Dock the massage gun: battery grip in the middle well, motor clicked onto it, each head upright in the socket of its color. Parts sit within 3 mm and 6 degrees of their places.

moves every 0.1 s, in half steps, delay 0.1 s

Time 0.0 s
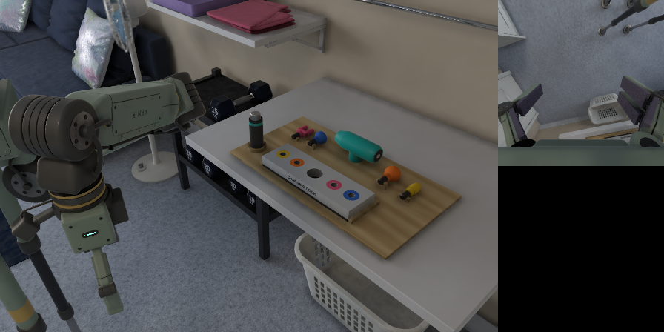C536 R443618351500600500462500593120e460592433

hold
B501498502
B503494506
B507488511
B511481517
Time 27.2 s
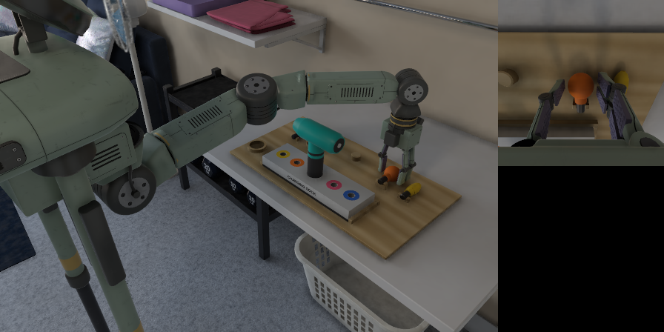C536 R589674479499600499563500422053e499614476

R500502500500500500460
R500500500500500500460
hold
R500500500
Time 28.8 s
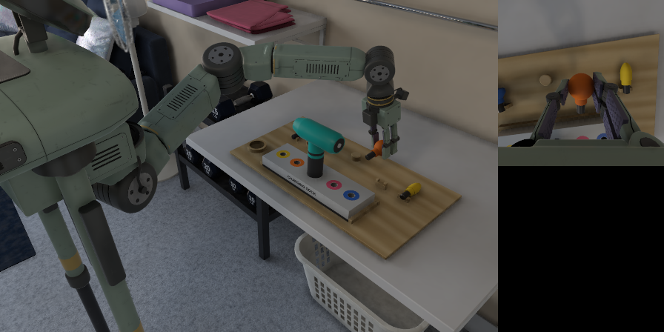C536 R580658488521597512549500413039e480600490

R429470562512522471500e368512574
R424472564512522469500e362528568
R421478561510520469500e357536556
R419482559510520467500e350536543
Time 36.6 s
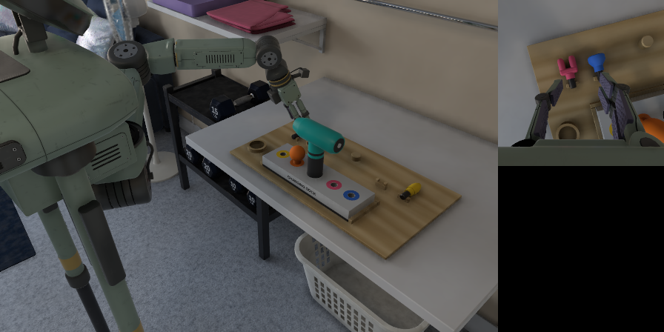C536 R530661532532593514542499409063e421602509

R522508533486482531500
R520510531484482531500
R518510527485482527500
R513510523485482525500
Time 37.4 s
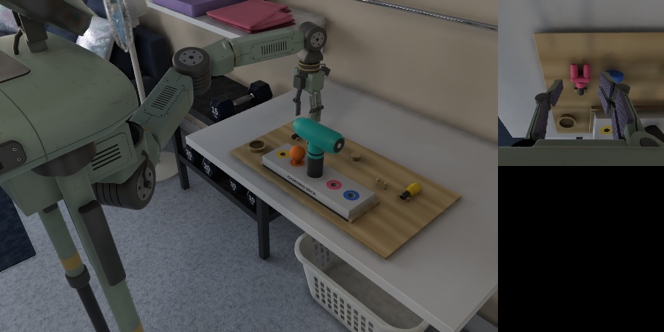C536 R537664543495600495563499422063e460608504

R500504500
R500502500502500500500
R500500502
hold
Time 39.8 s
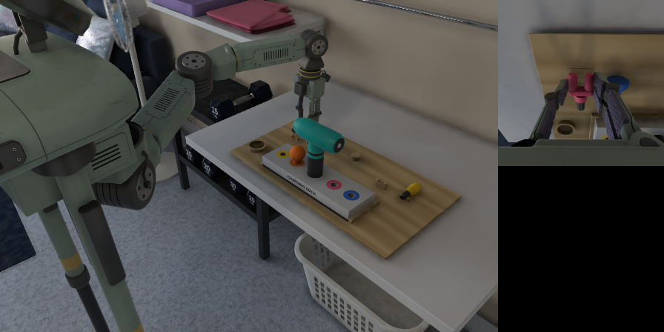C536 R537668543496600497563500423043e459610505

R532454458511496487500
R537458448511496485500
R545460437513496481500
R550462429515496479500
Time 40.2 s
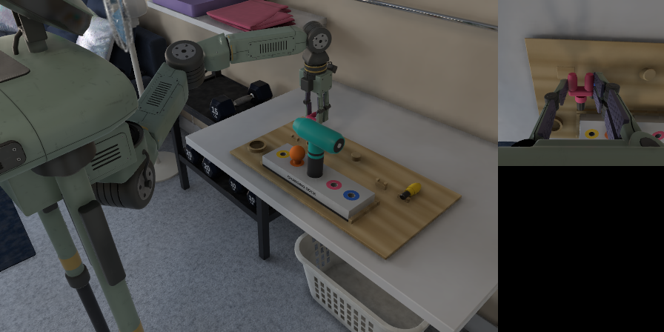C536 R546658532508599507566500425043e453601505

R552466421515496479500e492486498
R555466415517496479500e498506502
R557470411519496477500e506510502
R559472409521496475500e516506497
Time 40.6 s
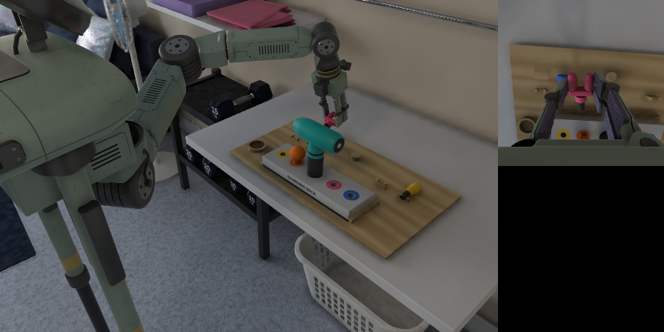C536 R556652518520596518568500426043e453599504

R555476407521494475500e524504493
R551480405521494475500e529498488
R549484403521496475500e537508488
R543486407523496475500e541504484
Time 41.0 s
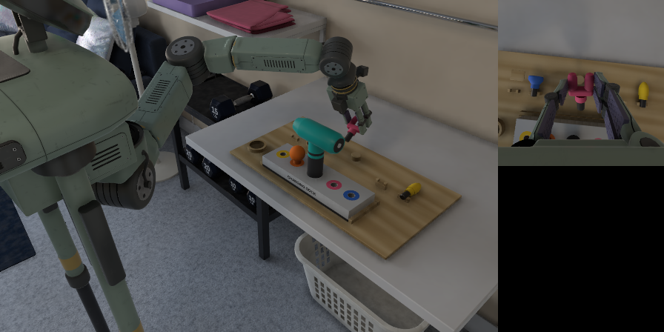C536 R568646496537586536570499429043e459600502

R537492408522496473500e545514483
R527494410524496473500e549516481
R517500415524496473500e545510479
R508504423524496473500e541496476
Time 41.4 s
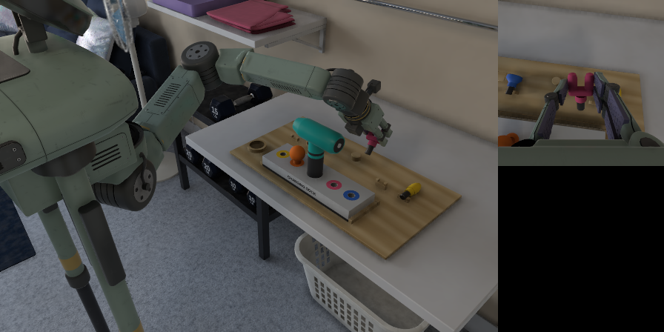C536 R574645480550572549572497431043e466602500

R496510430524498473500
R487512439527498474500
R477518445527500474500
R471518454525500475500
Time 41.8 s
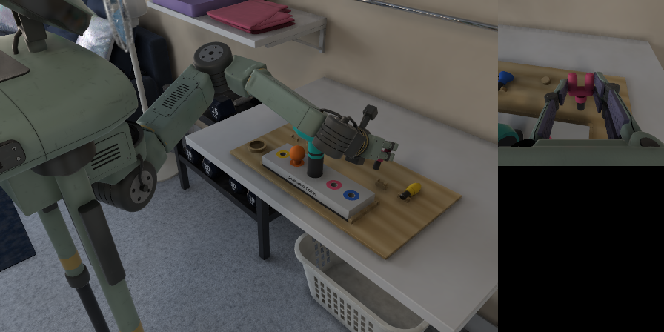C536 R573647465561550561572496431043e475601495

R462522464525500477500
R454522475523502479500e523490475
R445522487521504481500e511486481
R440520499519504483500
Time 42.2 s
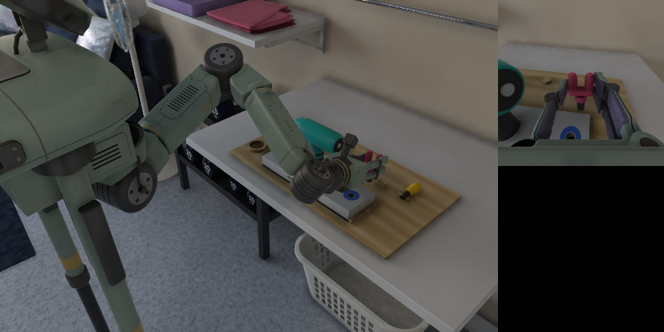C536 R563652458569526567570496429043e480600490

R435522514517504485500
R433522524515504487500
R431516524514504491500
R437508520512502493500e484492509
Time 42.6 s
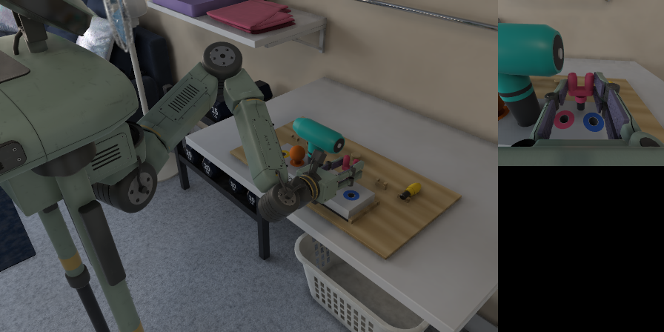C536 R551656461573513567567498426043e479600491

R463504512e494492500
R486504505
R500504500
hold
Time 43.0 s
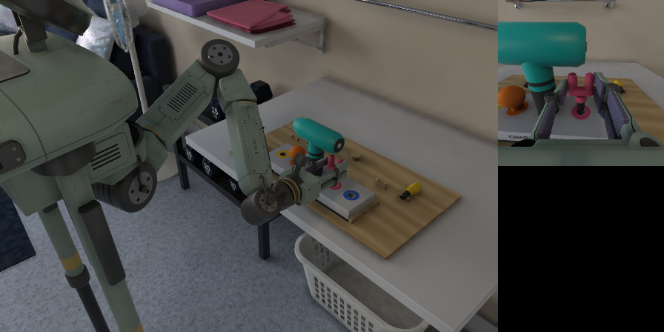C536 R544657463574508567567499426043e476599492

hold
hold
R500504500
R498506500502500500500e506498494
R498510498e510496493
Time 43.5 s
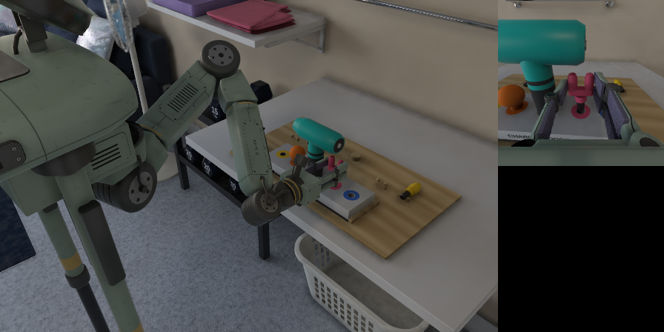C536 R544658463574508567567500426043e477600492

R500510498e510496493
R500510500e508498496
R500510500e508498494
R500510500e508498494
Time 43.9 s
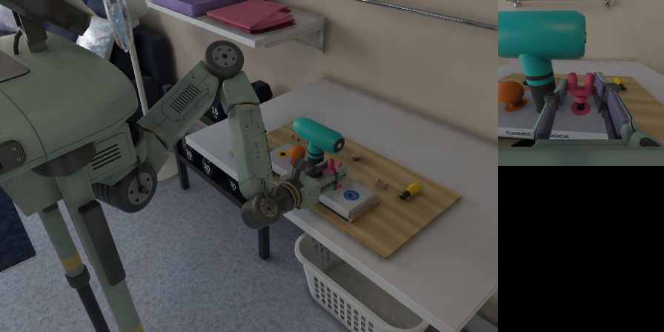C536 R544659463574508567567500426043e479599491

R500512500e508498496
R500512502e508500494
R500510500e508500494
R500510500e508500494
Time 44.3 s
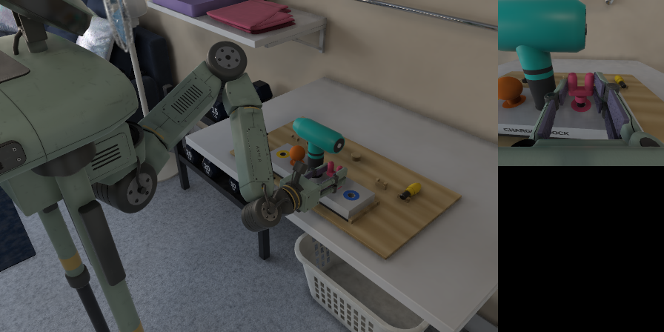C536 R544662463574508567567500426043e481599489

R500510500e508500494
R500510500e508500494
R500510500e508500494
R500508500
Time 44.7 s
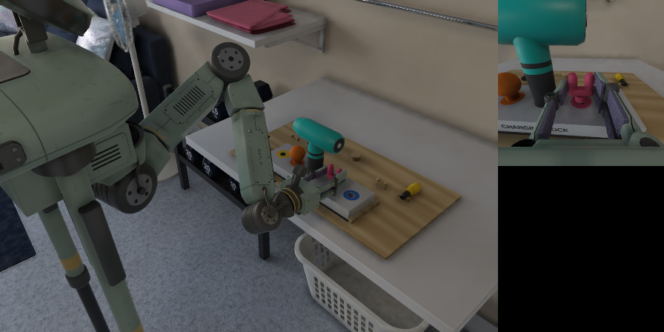C536 R544664463574508567567500426043e482599488

hold
R500502500
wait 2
R500502500500500500510
R500502500500500500508
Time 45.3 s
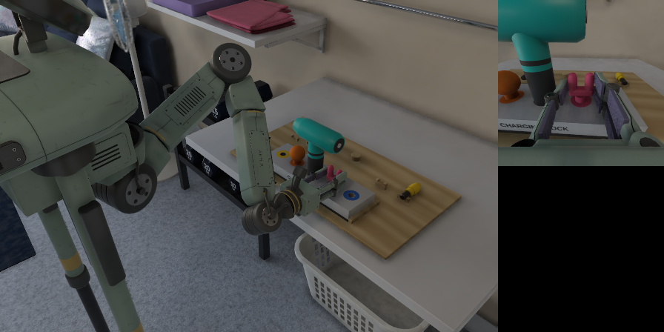C536 R544665463574508567567500426043e483600487

hold
hold
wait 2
R496498496
R492496492500500502500
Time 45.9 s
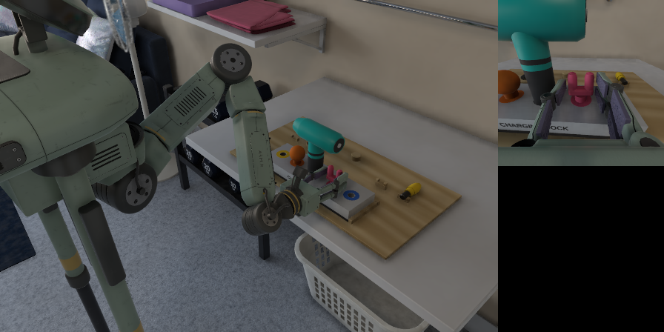C536 R544665463574508567567500426051e483600487

R487496489496500504500
R485494487492500506500
R485496487489500513500
R489494487487500517500
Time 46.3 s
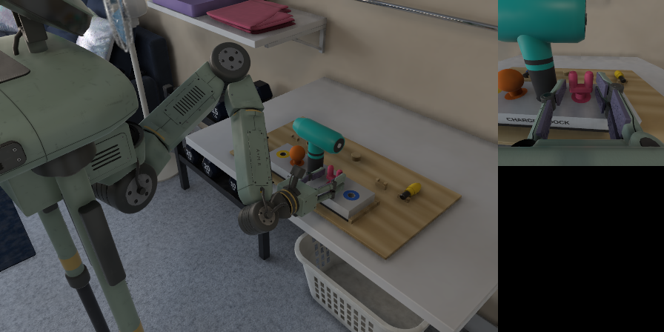C536 R542664461574512567567500426051e482599488

R503482480485498521500
R516468471483496523506e478464499
R532458464481496525500e482474501
R542456468480496527500e485504515
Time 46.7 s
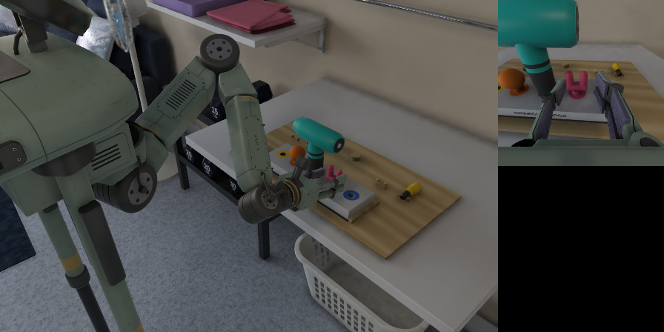C536 R542660456570529566568501427051e477594489

R557460481476498529500e485516519
R566468494476498531500e492506508
R573472510476498531500e492490500
R573480524476500529500e494496502
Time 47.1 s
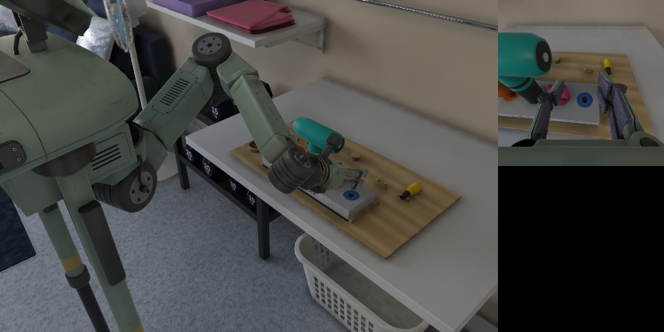C536 R553652452559553560570504428057e475594491

R569488546474500528500
R558496563474500530500
R543502580474500530500
R525506593474500528500
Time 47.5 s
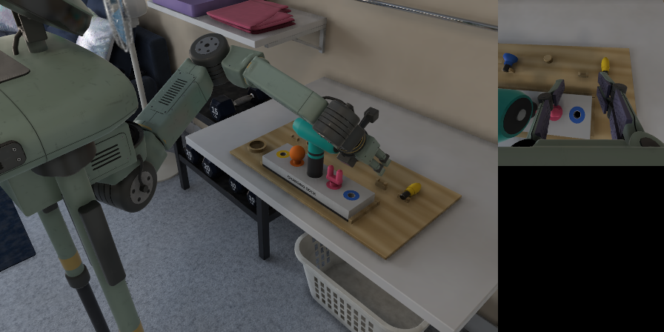C536 R567649460545575549569506428057e474596492

R508512604474500528500
R494516607474502528500
R482520609474502528500
R472520610473502526500
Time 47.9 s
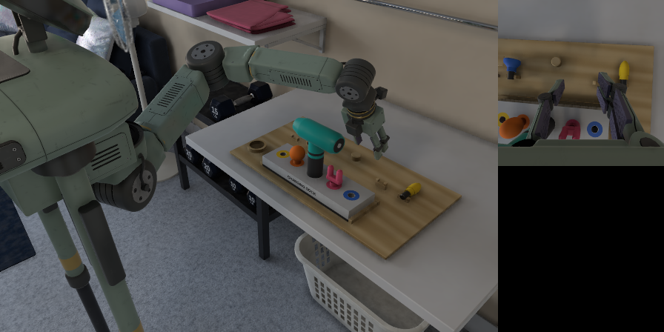C536 R569651480528590532568505427057e470602498

R466522604475504523500
R460524606475504523500
R458526601479504523500
R455528597481504521500
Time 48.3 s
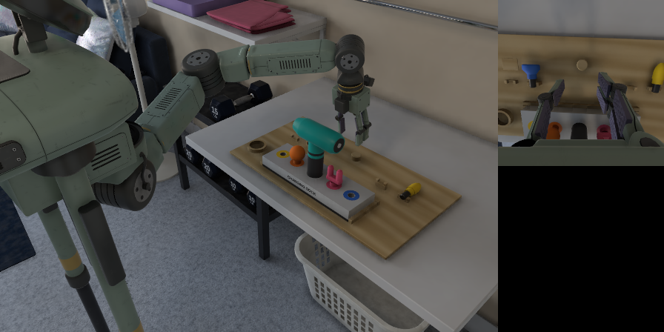C536 R561656505510599511565502424057e465610502

R455526595483502519500
R457524587485502515500
R464522572489502513500
R469520558493502510500
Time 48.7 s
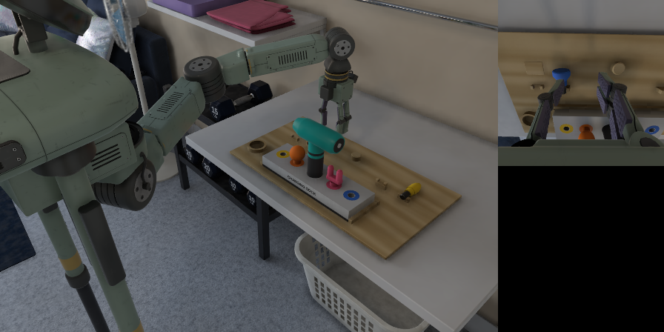C536 R552662524498600498563500423057e467614503

R484514531
R495506512
R500502502
hold
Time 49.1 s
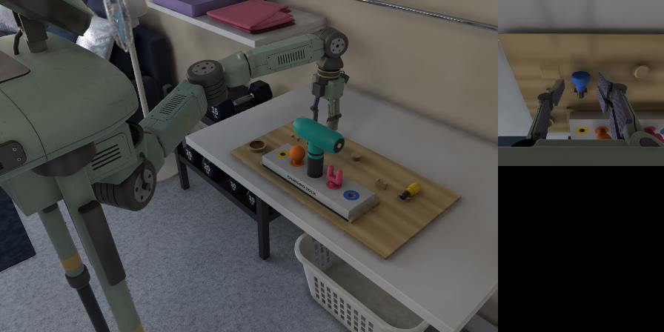C536 R548664530494600495563500422057e467615503

R500502500500500500500
hold
hold
hold
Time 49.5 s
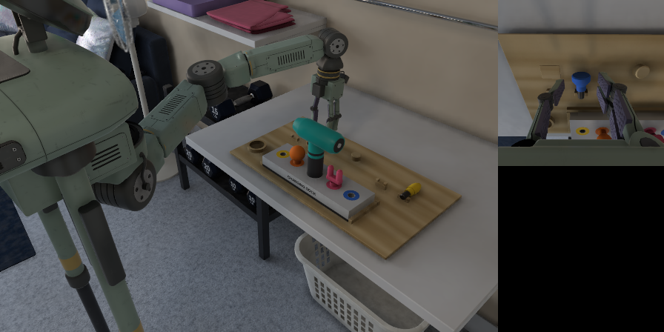C536 R548665530494600495563500422057e467615503

R500518498
R500538498500500500497
R500550500
R500546500500500500460
R500532500500500500460
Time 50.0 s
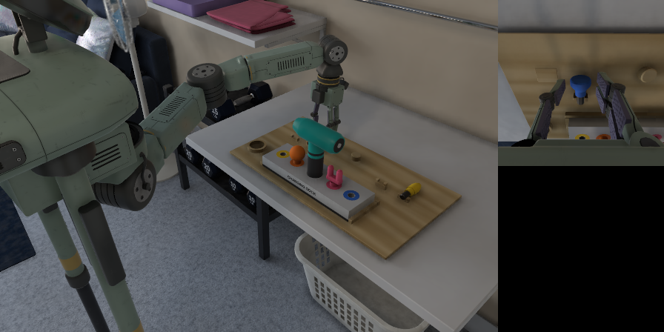C536 R548671530494600495563500422054e467618504

R500514500500500500460
R500504500500500500460
R500502500500500500490
R500502500500500498490
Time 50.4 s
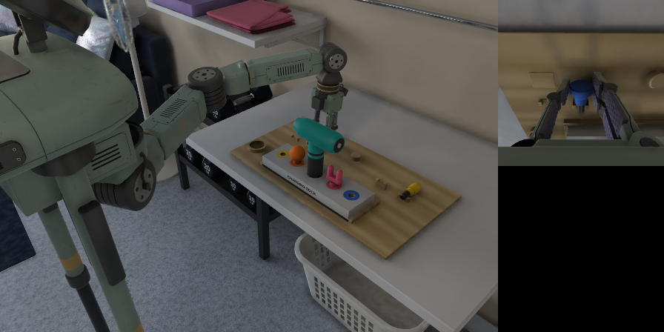C536 R548675530494600496563500422038e466620504

R500502500500500498490
R500502500500500500500
hold
hold
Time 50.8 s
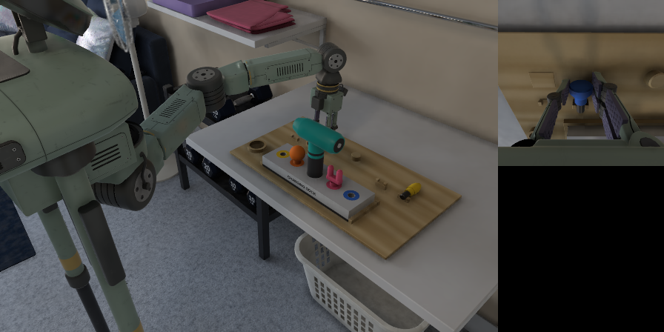C536 R548675530494600495563500422037e466620504

R500492500
R500480500502500498500
R502462500506500492500
R504452498509498485500
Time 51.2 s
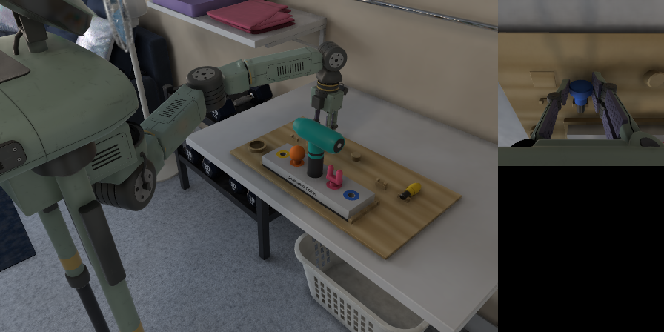C536 R548672530495600497563500422037e465618505

R511446483515498481500
R520444465521498477500
R531440444524498473500e459472510
R536442432524498471500
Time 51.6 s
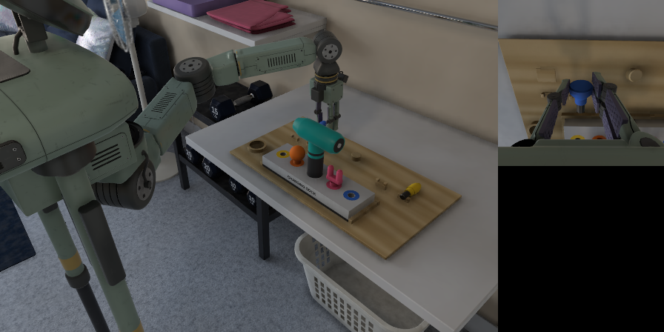C536 R552661525510599510564501423037e456612507

R540444422524498471500
R541448416524498471500
R543450407524498471500
R541456404526498470500
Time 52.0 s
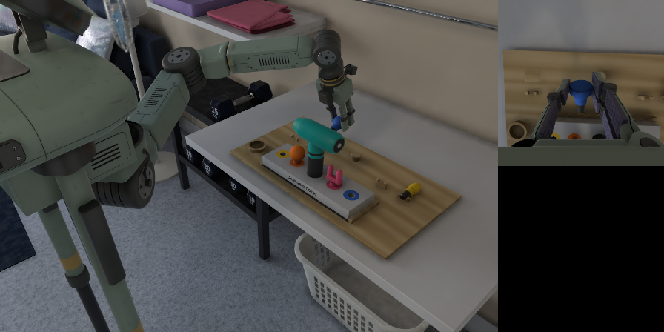C536 R560650508530591528565502424037e454604506

R537462402526500470500
R534468398524500471500e533488482
R526476398524500471500e545508483
R520484399526500470500e549504479
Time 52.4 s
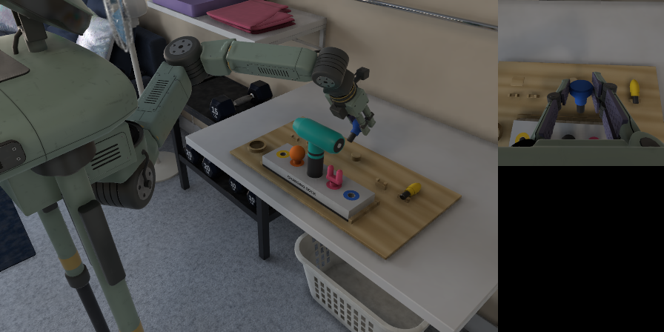C536 R568642488547576544566502425037e460601502

R511494403526500468500
R499506414526500470500
R486520423524502471500
R474530431524502471500
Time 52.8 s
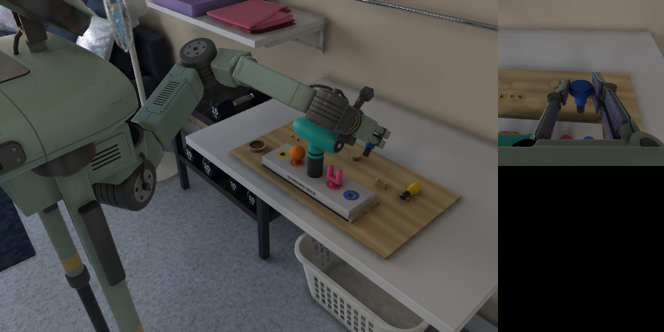C536 R570641471560557556567502426037e467600498

R465536444524502469500
R459540452524502469500e542500472
R456544462522504471500e544502467
R454542473520502473500
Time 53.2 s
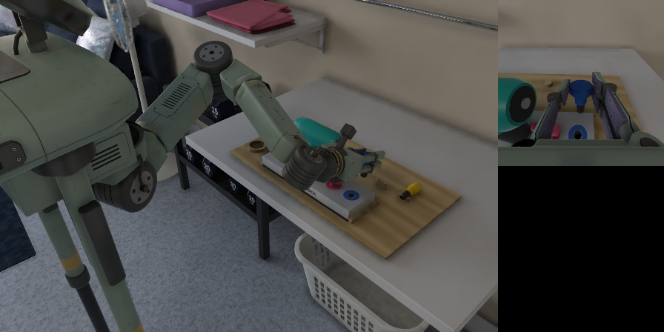C536 R562649457573528563565501424037e478600492

R459538478519502475500
R467532486515502479500e540520472
R481520491e525510481
R494510498502500496500e511500489
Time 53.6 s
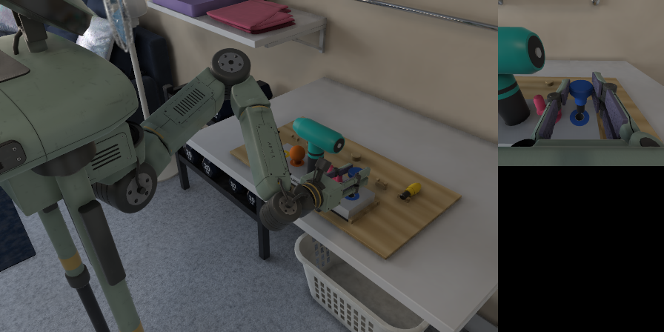C536 R554657453577508563563499423037e485604487

Re504492492
R500502500
Re504490492
R500500500
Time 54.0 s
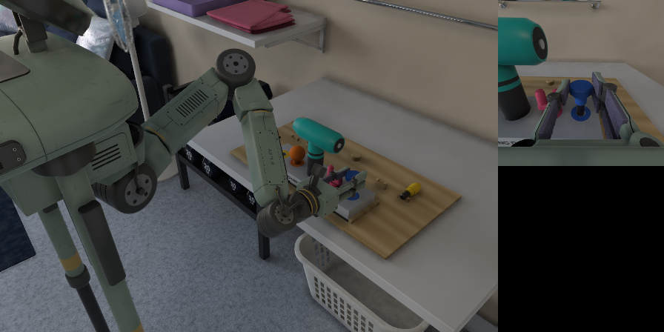C536 R554657452577507563564499423037e486603486

hold
hold
hold
hold
R500502500502498498500
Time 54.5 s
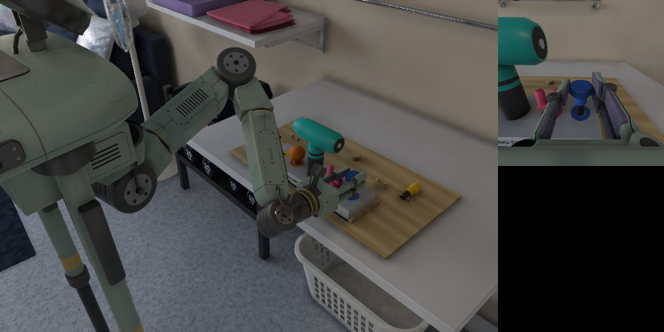C536 R554657452577508563564499423037e486602486

R500506500
R500510500
R500510500
R500510500
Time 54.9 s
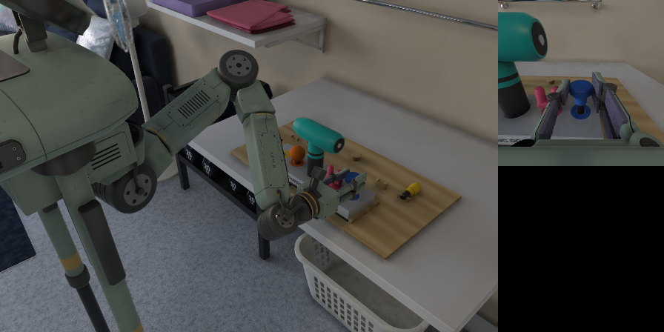C536 R554659452576506564564499423037e488604485

R500512500
R500512500e504500498
R500512500e506498494
R500510500e506498494
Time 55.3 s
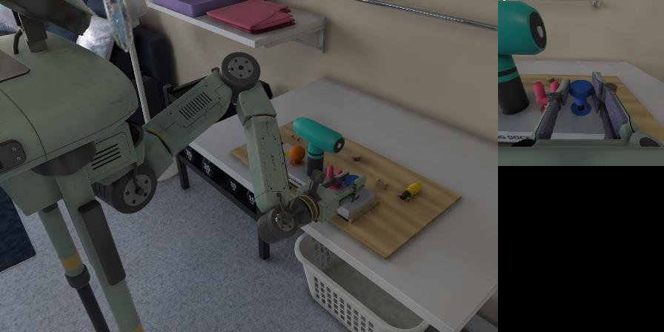C536 R554661453577506564564499423037e489604484

R500510500e504500498
R500510500e504500498
R500512500e506500496
R500510500e506498496
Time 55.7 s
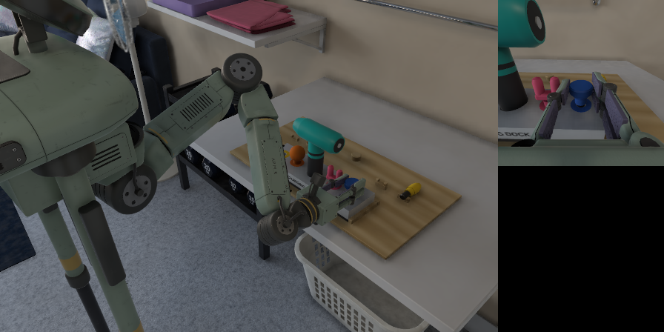C536 R554664453577506564564499423037e490605483

hold
hold
hold
R500500500500500500510
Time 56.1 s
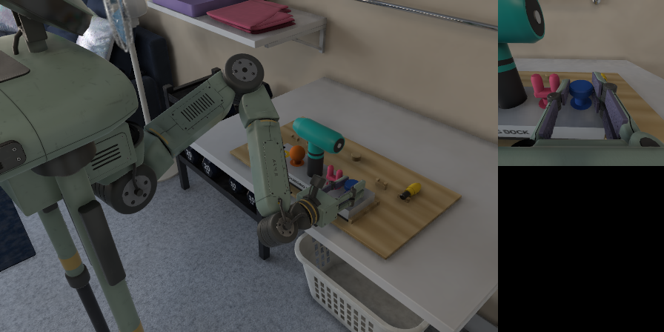C536 R554664453577506564564499423037e490605483

R500500500500500500506
hold
hold
hold
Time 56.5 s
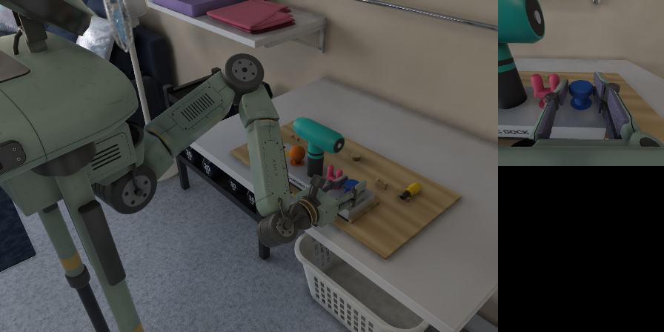C536 R554664453577506564564499423043e490605483

hold
R500492500
R502480498498500502500
R502464500496500506500
R502454500493500510500
R508458502487500515500
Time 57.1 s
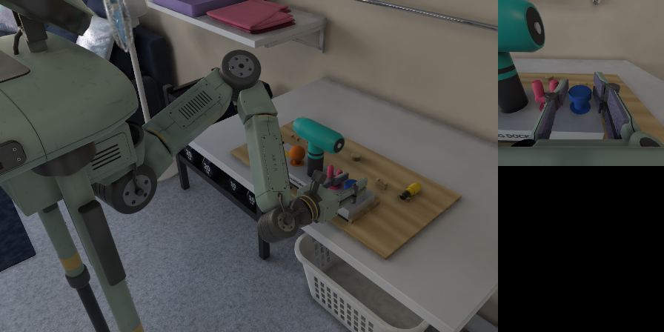C536 R554660452576509564564499423043e488602484

R516468501483500519500
R524480505479500523500
R530486506478500527500e464496528
R537492508476500529500e470520534
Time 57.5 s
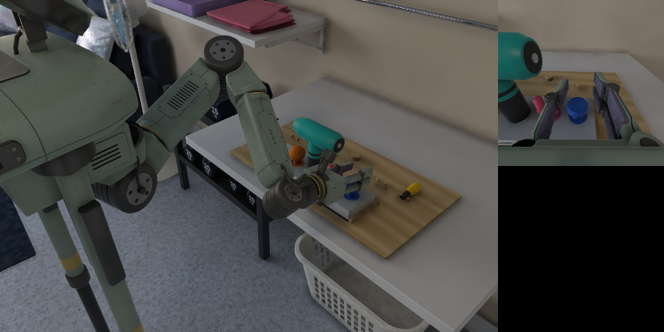C536 R557654453574526562565499424043e480595488

R542498508474502530500e480544535
R547502509474502530500e492554531
R547504513476502529500e501540516
R549510513476502531500
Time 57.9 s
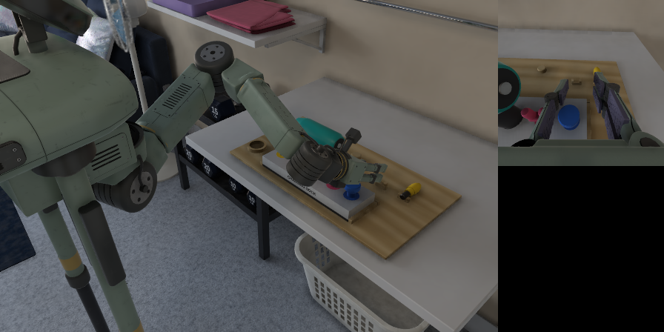C536 R565653455566552555565499424043e475602494

R551512513476502531500
R553514513476502529500
R553514515476502529500
R553516515474502530500
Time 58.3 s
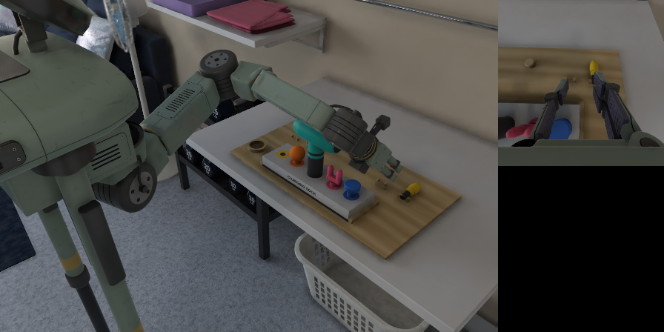C536 R577655458550576541564500423043e480608493

R551516515474502532500
R547518513476502529500
R547516513478500529500
R545516513478500529500e553514447
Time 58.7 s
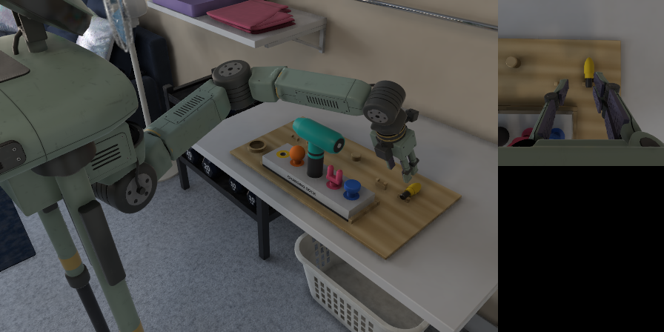C536 R588659461531592525563499423043e490612486

R541514512480500527500e555508439
R537514512481502525500
R533514510483502523500
R529514510485500519500
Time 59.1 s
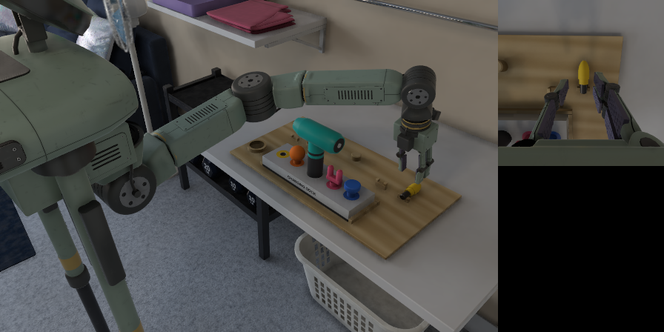C536 R595662463514598511563500422043e499614476

R518510507489498515500
R508508506
R504506504
hold
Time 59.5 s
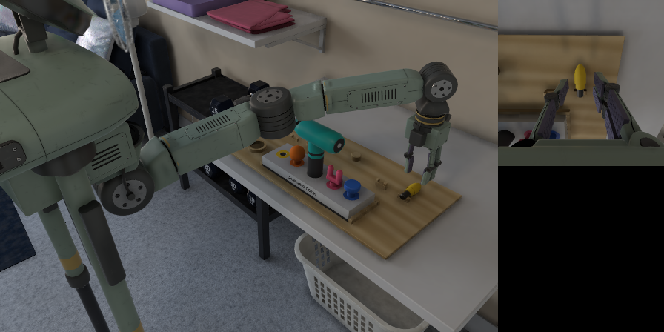C536 R599664465503600502563500422043e508617462

hold
R500500500
hold
hold
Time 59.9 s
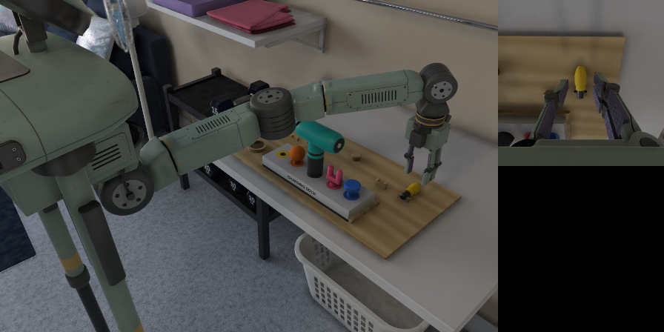C536 R599664465503600503563500422043e508617462

R500522500500502500500
R498544500500502500497
R498554502
R500548502500500500460
